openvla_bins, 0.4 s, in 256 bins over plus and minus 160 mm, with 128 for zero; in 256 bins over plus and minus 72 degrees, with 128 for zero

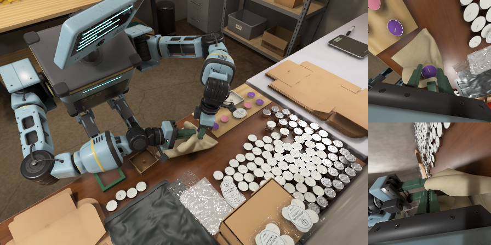R 30 40 866, 92 -8 38, -22 70 68, 3. L 64 37 879, -19 69 70, -8 70 -71, 36. Base. Camera 789, -2 -65 -76

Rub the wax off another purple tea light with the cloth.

128 128 128 128 128 128 9 129 131 127 137 97 96 74 128 128 128
